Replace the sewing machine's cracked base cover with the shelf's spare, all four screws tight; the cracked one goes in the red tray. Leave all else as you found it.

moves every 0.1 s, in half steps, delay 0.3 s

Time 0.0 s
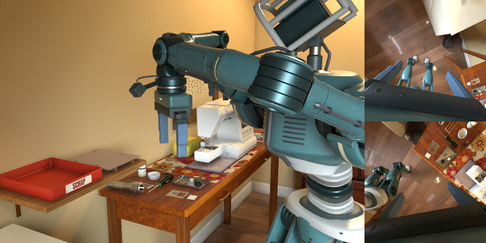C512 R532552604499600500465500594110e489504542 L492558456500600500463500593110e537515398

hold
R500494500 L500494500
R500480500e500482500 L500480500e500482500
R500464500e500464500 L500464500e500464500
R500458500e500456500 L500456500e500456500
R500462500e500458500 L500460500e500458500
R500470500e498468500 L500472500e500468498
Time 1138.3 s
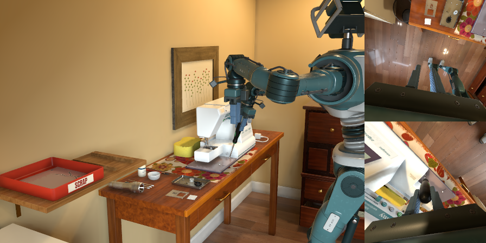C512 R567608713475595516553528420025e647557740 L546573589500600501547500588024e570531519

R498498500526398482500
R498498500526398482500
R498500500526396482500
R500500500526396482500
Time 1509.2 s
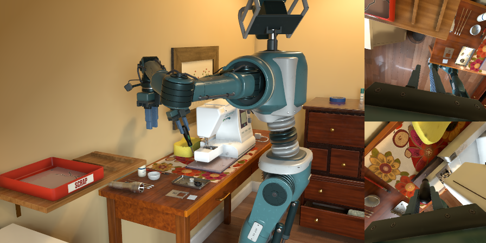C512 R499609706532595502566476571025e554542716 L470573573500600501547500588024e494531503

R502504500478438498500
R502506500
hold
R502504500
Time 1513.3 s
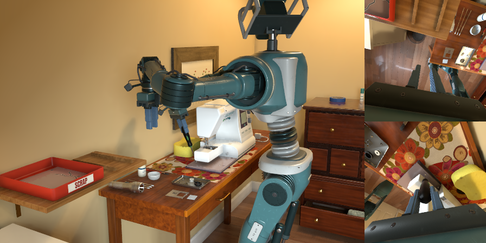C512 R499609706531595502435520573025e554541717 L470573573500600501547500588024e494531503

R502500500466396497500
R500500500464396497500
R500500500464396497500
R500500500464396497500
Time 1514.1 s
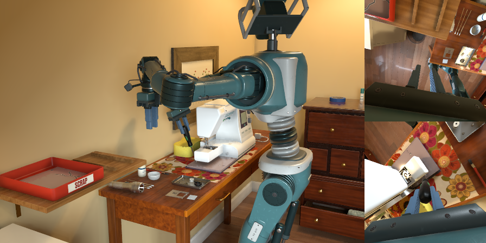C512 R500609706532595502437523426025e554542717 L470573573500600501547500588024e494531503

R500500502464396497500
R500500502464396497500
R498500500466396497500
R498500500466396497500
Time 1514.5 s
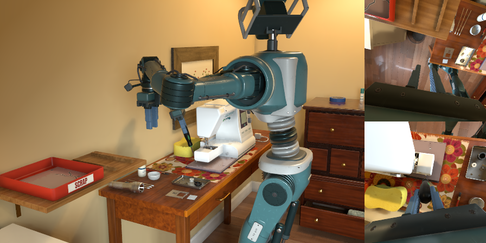C512 R500609706531595503499503400025e555542717 L470573573500600501547500588024e494531503

R498500500466396497500
R498500502464396497500
R498500500464396497500
R498500500466396497500
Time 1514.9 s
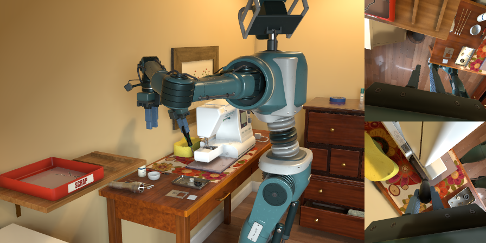C512 R500609706531595503576477439025e555542717 L470573573500600501547500588024e494531503

R498500500466396497500
R498500500464396497500
R498500500464396497500e498494498
R500500498466396497500
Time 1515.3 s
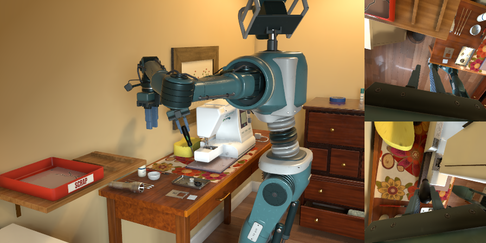C512 R499609706531595503593469517025e554543717 L470573573500600501547500588024e494531503

R498498498466396497500
R500500498466396497500
R500500498468404497500
R502504498480440498500
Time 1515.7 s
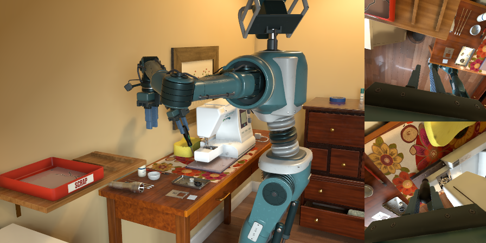C512 R499609706531595502559479578025e554542716 L470573573500600501547500588024e494531503

R502506500492478499500
hold
hold
R500506502516544501500
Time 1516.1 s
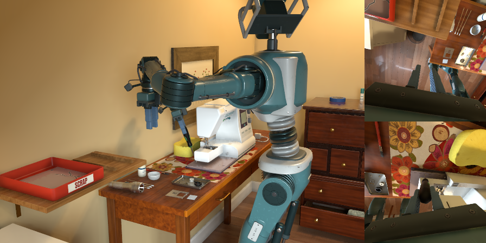C512 R499610706532595502506495600025e554542716 L470573573500600501547500588024e494531503

R500506502530588501500
R502504502536604503500
R504504502537604505500
R504504504537606505500
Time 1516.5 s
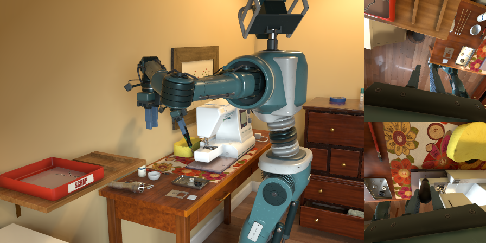C512 R499610706532595502537485592025e554543716 L470573573500600501547500588024e494531503

R502504504536606503500
R502506502536606503500
R504504502536606503500
R504504502536606503500
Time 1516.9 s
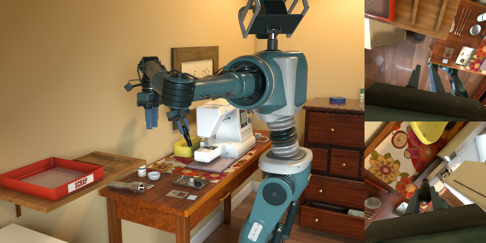C512 R499609706531595502585471543025e554543716 L470573573500600501547500588024e494531503

R504504500536606503500
R504506500536606503500e504494504
R504506500536606503500
R502506500536606503500
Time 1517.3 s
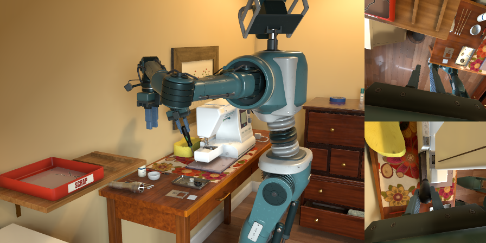C512 R499609706532595502584473453025e555543717 L470573573500600501547500588024e494531503

R502506500536606503500
R502506500536606503500
R504506500536606503500
R502506500536604503500
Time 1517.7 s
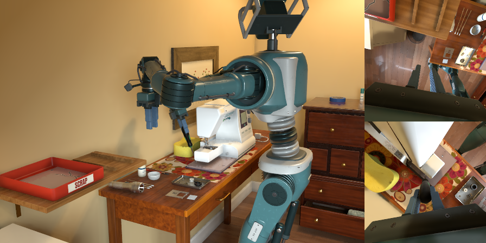C512 R500609706532595502524494403025e554542717 L470573573500600501547500588024e494531503

R502506500536604503500
R502506500536606503500
R502506500536606503500
R500506500536606503500
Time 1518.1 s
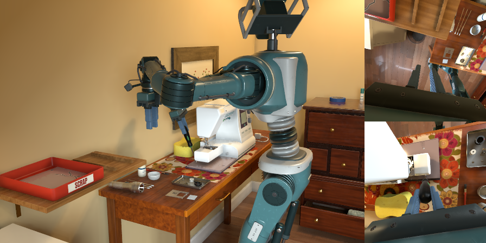C512 R500609705532595503449519416025e554542717 L470573573500600501547500588024e494531503

R500506500536604503500
R500506502536604503500
R502506502536606503500
R500506502536606503500
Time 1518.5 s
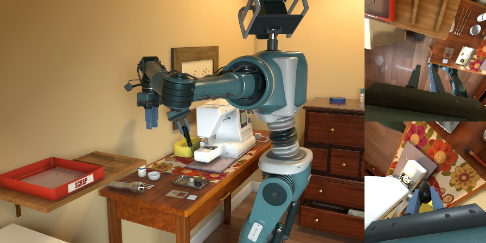C512 R499609705532595503407532484025e554542716 L470573573500600501547500588024e494531503

R500506502536604503500
R500506502536604503500e498494498
R502504504532598503500
R502502502520562502500
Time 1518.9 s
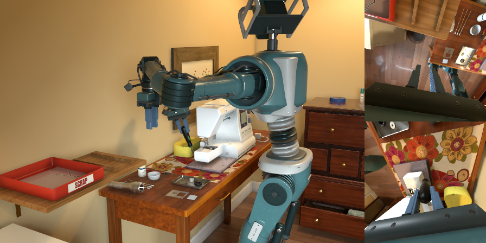C512 R499610705532595503425523562025e554542716 L470573573500600501547500588024e494531503

R502498502506516499500
R500498500488460497500
R502498500472418497500
R502498500466400497500
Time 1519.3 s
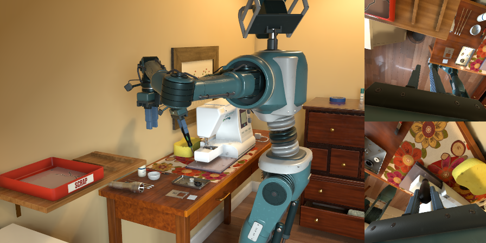C512 R499609706531595502460511591025e554541716 L470573573500600501547500588024e494531503

R502498500466396497500
R502498500466396497500
R500500498466396497500
R500500500466396497500
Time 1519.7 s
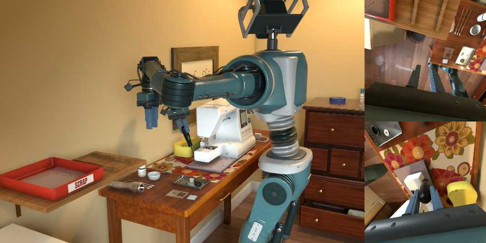C512 R500609706531595502413528540025e554541717 L470573573500600501547500588024e494531503

R500500500464396497500
R502500500464396497500
R502498500464396497500
R502498502464396497500
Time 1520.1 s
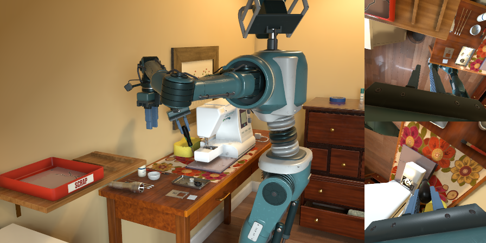C512 R500609705532595503414530460025e554541717 L470573573500600501547500588024e494531503

R500500502464396497500
R500500502466396497500
R500500502466396499500
R500500502464396499500
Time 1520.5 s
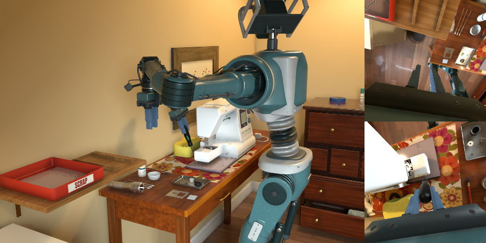C512 R500609706532595502461515409025e555542717 L470573573500600501547500588024e494531503

R498500502464396497500
R498500500466396497500
R498500500466396497500
R498500500464396497500
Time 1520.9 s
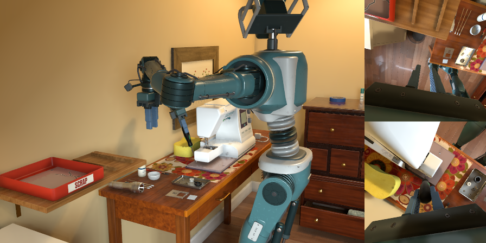C512 R500609706531595502546487412025e555542717 L470573573500600501547500588024e494531503

R498500500464396497500
R498500500466396497500
R498500500466396497500
R498500500464396497500
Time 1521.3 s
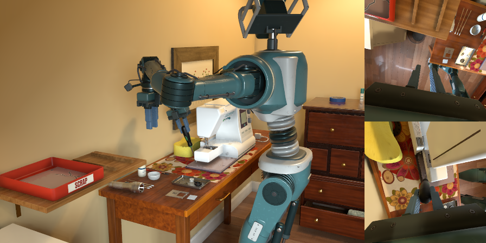C512 R499609706531595502592470476025e555542717 L470573573500600501547500588024e494531503

R498500500464396497500
R498500498466396497500
R500500498466396497500
R500500498466396497500
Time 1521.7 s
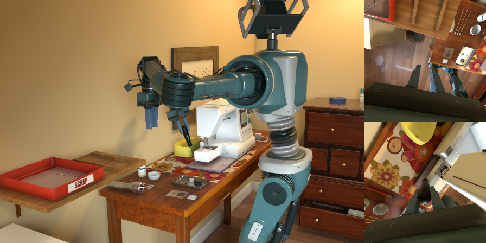C512 R499609706531595502579473555025e554543716 L470573573500600501547500588024e494531503

R500500498468402497500
R500502498480438498500
R502506500
R502506500498498500500
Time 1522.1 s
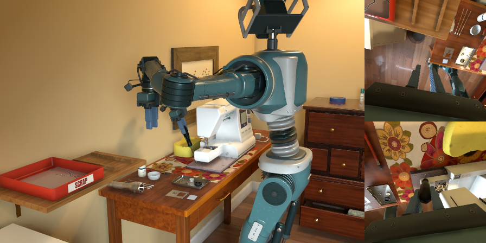C512 R499609706531595503516492598025e554543716 L470573573500600501547500588024e494531503

hold
hold
R502504502514544501500
R502506502530588503500
R502506502536604503500
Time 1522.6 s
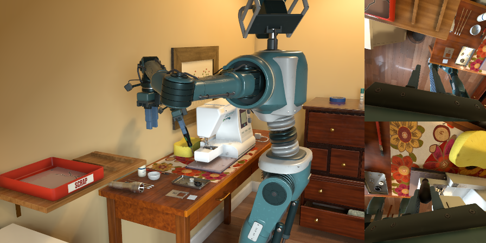C512 R499610706532595503506495600025e554543716 L470573573500600501547500588024e494531503

R502506502536606503500
R502504504536606503500
R504504504536606503500e502492504
R504504502536606503500
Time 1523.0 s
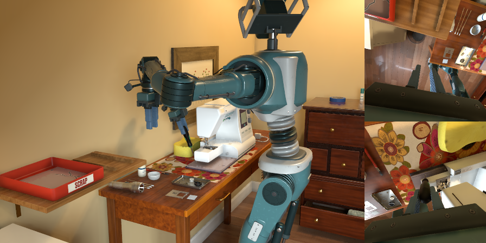C512 R499610706532595503561477576025e554543716 L470573573500600501547500588024e494531503

R504504502536606503500
R504504502536606503500
R504504500536606503500
R504504500536606503500
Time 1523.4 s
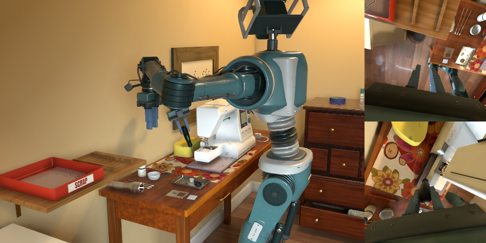C512 R499610706532595502595468503025e554542717 L470573573500600501547500588024e494531503

R504506500536606503500
R502506500536606503500
R502506500536606503500
R502506500536606503500
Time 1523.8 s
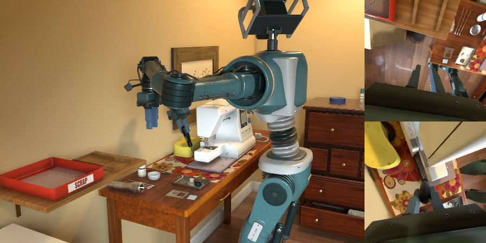C512 R500609706531595502567480428025e555542717 L470573573500600501547500588024e494531503

R502506500536606503500
R502506500536604503500
R502506500536604503500
R502506500536606503500
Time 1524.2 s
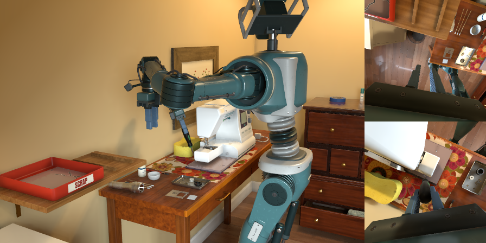C512 R500609706532595502505501400025e554542717 L470573573500600501547500588024e494531503

R502506500536606503500
R502506500536606503500
R500506500536606503500
R500506502536604503500
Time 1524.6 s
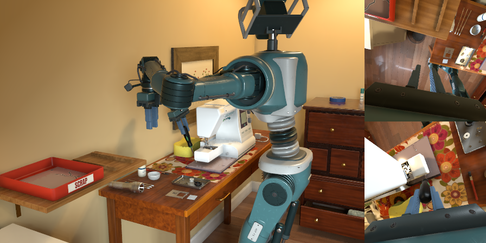C512 R500609705532595502433524429025e554542717 L470573573500600501547500588024e494531503

R500506502536604503500
R502506502536606503500
R502506502536606503500
R502506502536606503500e500494500
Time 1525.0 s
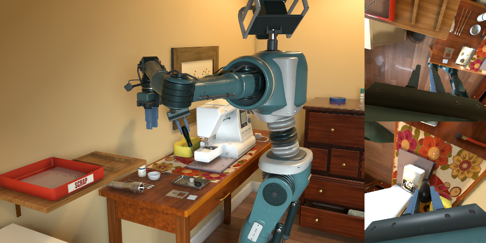C512 R499610705532595503405531504025e554542716 L470573573500600501547500588024e494531503

R500506504532598503500
R500502502520562500500
R500498502506516499500
R502496500488460499500
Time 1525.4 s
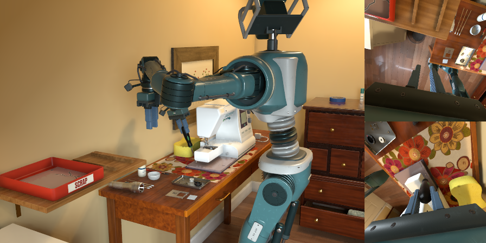C512 R499610705531595503446516582025e554541716 L470573573500600501547500588024e494531503

R502496500472418499500
R502498500466400497500
R500500500465398495500
R500500498466396497500
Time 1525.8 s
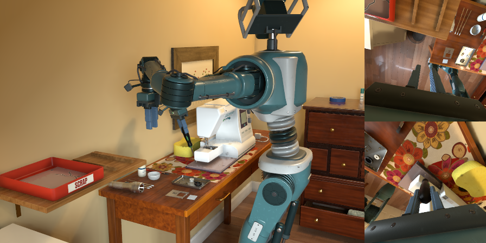C512 R499609706531595502442517580025e554541717 L470573573500600501547500588024e494531503

R502500498466396497500
R502498500464396497500
R502498502464396497500
R502500502464396497500
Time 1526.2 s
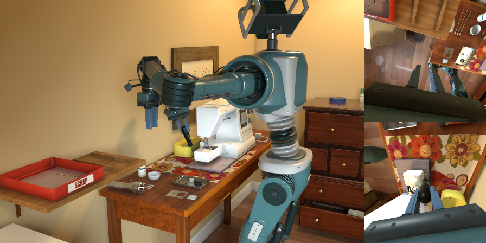C512 R499609705532595503406531510025e554542717 L470573573500600501547500588024e494531503

R500500500466396497500
R500500500466396499500
R500500502464396497500
R500500502464396497500
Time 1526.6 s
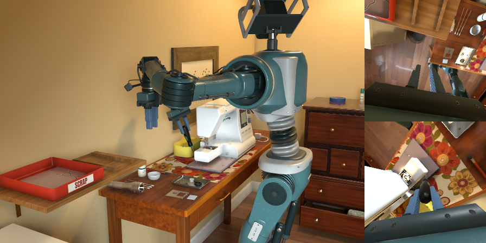C512 R500609706532595502430525434025e554542717 L470573573500600501547500588024e494531503

R500498502466396497500
R500498502466396497500
R500500502464396497500
R498500500464396497500
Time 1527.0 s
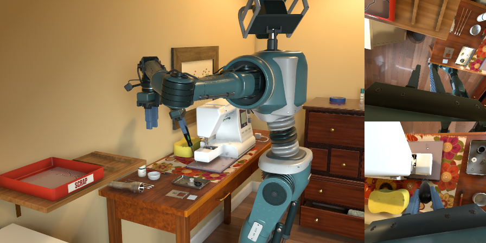C512 R500609706531595502499503400025e555542717 L470573573500600501547500588024e494531503

R498500500466396497500
R498500500466396497500
R498500500464396497500
R498500500464396497500
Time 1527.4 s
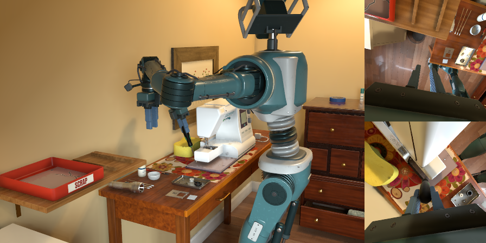C512 R500609706531595502569479431025e555542717 L470573573500600501547500588024e494531503

R498500500464396497500
R498500500466396497500
R498500500466396497500
R498500498464396497500
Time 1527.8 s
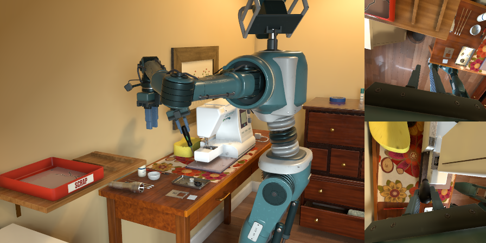C512 R499609706531595502595469507025e554543717 L470573573500600501547500588024e494531503

R498500498464396497500
R500500498466396497500
R500500498468404497500
R502504498480440498500
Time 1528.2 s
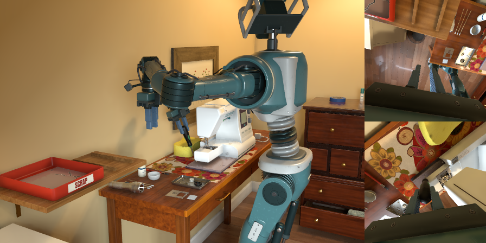C512 R499609706531595502559479578025e554543716 L470573573500600501547500588024e494531503

R502506500492478499500
R502506500
R502504500500500500500
hold
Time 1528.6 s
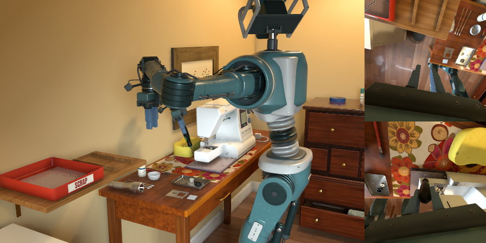C512 R499610706532595502508495600025e554543716 L470573573500600501547500588024e494531503

hold
R502504502514544501500
R502506502530588503500
R502506502536604503500
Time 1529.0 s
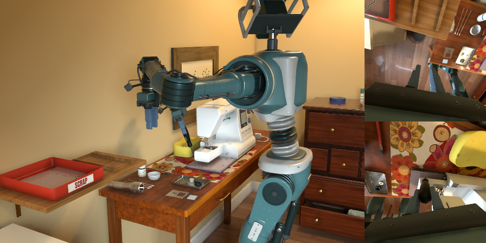C512 R499610706532595503506495600025e554543716 L470573573500600501547500588024e494531503

R502506502536606503500
R502506504536606503500
R504504504536606503500e502494504
R504504502536606503500
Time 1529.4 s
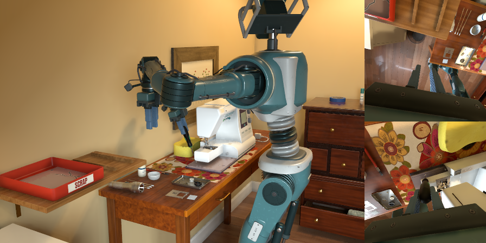C512 R499610706532595503553480582025e554543716 L470573573500600501547500588024e494531503

R504504502536606503500
R504504502536606503500
R504504500536606503500
R504504500536606503500
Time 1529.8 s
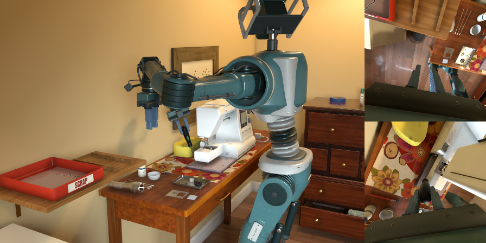C512 R499610706532595502594468513025e554542716 L470573573500600501547500588024e494531503

R504504500536606503500
R502504500536606503500
R502506500536606503500
R502506500536606503500
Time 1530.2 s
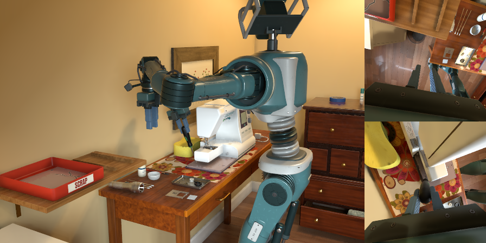C512 R500610706531595503567480428025e555542717 L470573573500600501547500588024e494531503

R502506500536606503500
R502506500536604503500
R502506500536604503500
R502506500536606503500
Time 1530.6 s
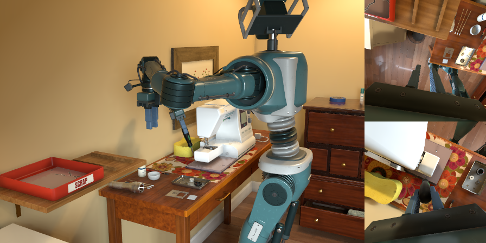C512 R500609706532595503505501400025e555543717 L470573573500600501547500588024e494531503

R502506500536606503500
R502506500536606503500
R500506502536606503500e502498500
R500506502536606503500
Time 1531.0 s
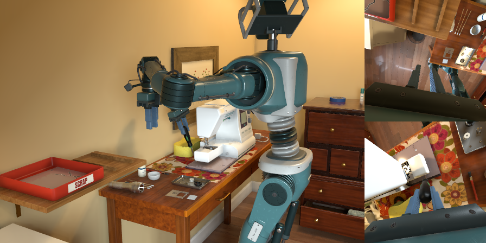C512 R500610705532595503427526437025e554543717 L470573573500600501547500588024e494531503

R500506502536606503500
R502506502536606503500
R502506502536606503500
R500506502536606503500
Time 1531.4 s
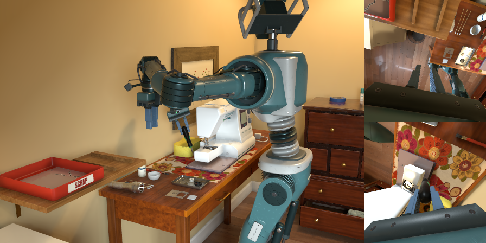C512 R499610705531595503406531515025e554542716 L470573573500600501547500588024e494531503

R500506504532598501500
R502502502520562500500
R502498502506516499500
R502496500488462499500
